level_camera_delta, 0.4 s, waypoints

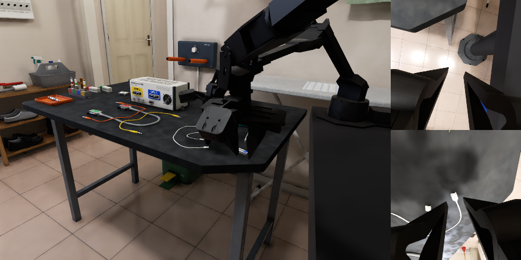R 40 307 686, -21 98 -1, 5 0 -100, 26. L 100 225 437, 15 97 18, 82 -2 -57, 26. Camera 339, 1 38 93, 100 -2 0

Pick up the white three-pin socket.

R498518499499495501500 L500500500500500500501
